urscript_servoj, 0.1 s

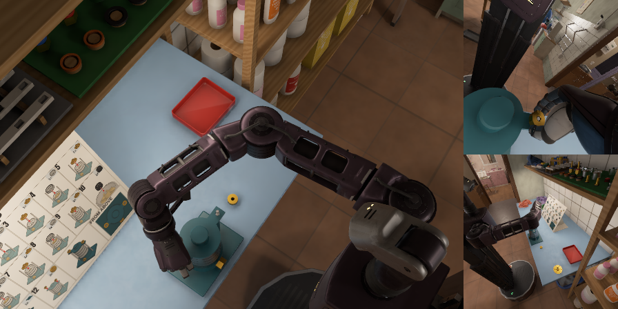R joints 90 1 -95 74 128 -80 -86, 392 133 170, 0 0 -100, -89 45 0, 21, tips 12 22 104, 20 55 106, 5 55 105, -8 36 47, -18 35 43. Torso joints 686. Base. Camera 160 277 1305, 24 -33 -91, -81 -59 1
servoj([1.5630, 0.0169, -1.6635, 1.2874, 2.2372, -1.4023, -1.4935])
rq_move(190)
set_thumb([0.012, 0.022, 0.104])
set_index([0.020, 0.055, 0.106])
set_middle([0.005, 0.055, 0.105])
set_ring([-0.008, 0.036, 0.047])
set_little([-0.018, 0.035, 0.043])
set_torso([0.686])
set_base([0.000, 0.000, 0.0000])

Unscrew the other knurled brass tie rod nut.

servoj([1.5756, 0.0244, -1.6635, 1.2952, 2.2483, -1.3949, -1.4782])
rq_move(234)
set_thumb([0.012, 0.023, 0.104])
set_index([0.020, 0.054, 0.106])
set_middle([0.005, 0.054, 0.105])
set_ring([-0.008, 0.036, 0.046])
set_little([-0.018, 0.036, 0.043])
set_torso([0.681])
